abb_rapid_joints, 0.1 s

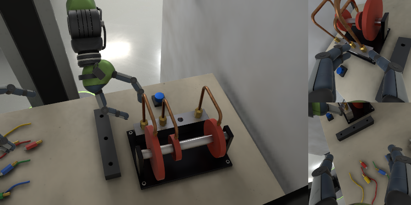R joints -1 10 76 57 -108 24, 522 -38 141, 26 63 -73, 87 -48 -11, 126, tips 0 -75 146, 12 74 147, -12 74 147. L joints -8 -8 92 6 -39 83, 570 227 114, 67 50 -55, 27 -85 -45, 42, tips 0 30 145, 12 -29 147, -12 -29 146. Torso joints 829. Base. Camera 1001 100 658, -59 26 -76, 40 92 1
T_ROB_R: MoveAbsJ [-1.0,10.3,75.7,57.3,-108.1,23.8], vmax, fine, tool0;
T_ROB_R: g_MoveTo 126.1;
T_ROB_R: Set_thumb [0.0,-74.8,145.6];
T_ROB_R: Set_index [11.5,73.6,146.7];
T_ROB_R: Set_middle [-11.5,73.6,146.7];
T_ROB_L: MoveAbsJ [-8.2,-7.8,91.5,5.6,-39.0,83.0], vmax, fine, tool0;
T_ROB_L: g_MoveTo 41.6;
T_ROB_L: Set_thumb [0.0,29.7,145.4];
T_ROB_L: Set_index [11.5,-29.1,146.8];
T_ROB_L: Set_middle [-11.5,-28.8,146.4];
Set_torso [828.9];
Set_base [0.0,0.0,0.0];

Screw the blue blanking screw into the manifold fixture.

T_ROB_L: MoveAbsJ [-2.1,-9.8,94.1,15.9,-47.6,52.5], vmax, fine, tool0;
T_ROB_L: g_MoveTo 41.9;
T_ROB_L: Set_thumb [0.0,30.1,145.1];
T_ROB_L: Set_index [11.5,-29.4,146.7];
T_ROB_L: Set_middle [-11.5,-28.5,146.4];
Set_base [0.0,-0.2,0.0];
